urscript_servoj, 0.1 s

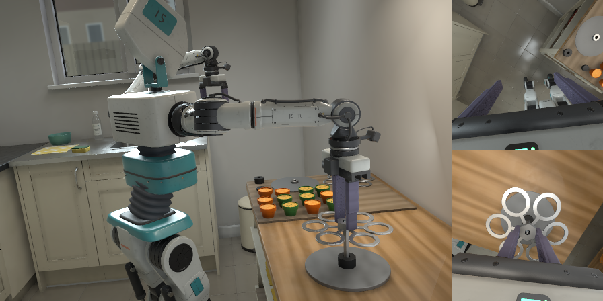R joints 74 126 -82 77 100 -88 -20, 74 -741 986, 0 0 -100, -47 -88 0, 38. L joints 126 27 -99 91 -58 98 -116, 428 103 1166, 0 0 -100, 0 -100 0, 128. Torso joints 384. Base. Camera -697 -1199 1373, 65 73 -22, 73 -68 -8
servoj([1.2994, 2.1971, -1.4341, 1.3427, 1.7445, -1.5284, -0.3545]) # right
rq_move(179) # right
servoj([2.2019, 0.4653, -1.7211, 1.5878, -1.0083, 1.7023, -2.0249]) # left
rq_move(0) # left
set_torso([0.384])
set_base([0.000, 0.000, 0.0000])

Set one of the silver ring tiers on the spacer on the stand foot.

servoj([1.3024, 2.1997, -1.4424, 1.3494, 1.7426, -1.5189, -0.3511]) # right
rq_move(192) # right
servoj([2.2017, 0.4672, -1.7213, 1.5896, -1.0088, 1.7019, -2.0249]) # left
set_base([0.000, 0.000, 0.0003])
